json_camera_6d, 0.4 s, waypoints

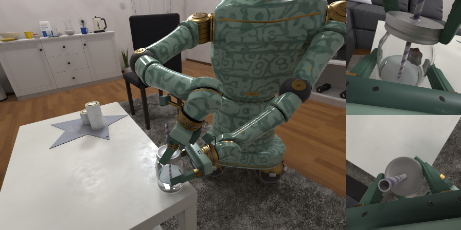R -13 106 555, -42 72 55, 30 -46 84, 72. L -10 171 589, -93 31 -19, -32 -42 85, 87. Camera 944, -6 -89 -46
{"right": {"position": [-0.013, 0.106, 0.555], "rotation": [-0.856, -0.516, 0.026, 0.301, -0.456, 0.838], "gripper": 0.072}, "left": {"position": [-0.010, 0.171, 0.589], "rotation": [-0.185, -0.853, -0.488, -0.316, -0.418, 0.852], "gripper": 0.087}}

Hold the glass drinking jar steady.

{"right": {"position": [-0.012, 0.105, 0.554], "rotation": [-0.891, -0.402, -0.211, -0.005, -0.456, 0.890], "gripper": 0.061}, "left": {"position": [-0.011, 0.171, 0.589], "rotation": [-0.193, -0.853, -0.485, -0.312, -0.415, 0.854], "gripper": 0.077}}
